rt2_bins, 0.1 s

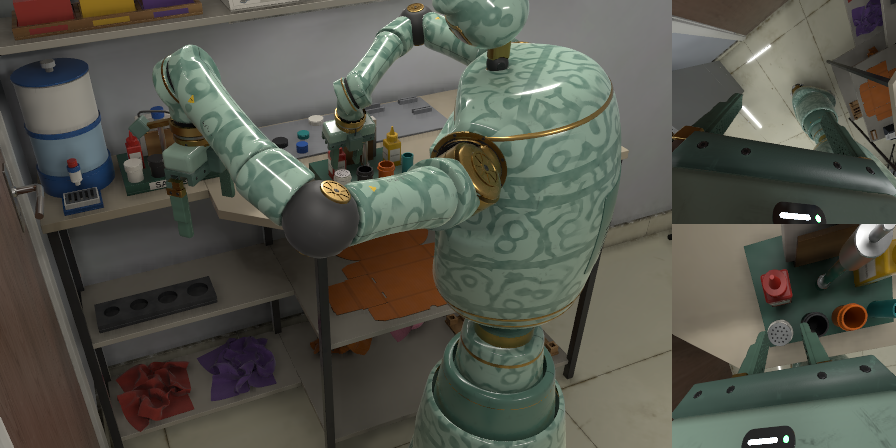R 433 -172 103, 21 -25 -94, -71 -71 3, 44. L 413 411 323, 0 0 -100, 0 -100 0, 110. Base. Camera -135 1150 889, 34 -76 -56, -92 -39 -3

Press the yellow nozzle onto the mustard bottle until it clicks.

0 123 116 138 133 132 129 153 128 128 128 128 128 128 0 128 128 128
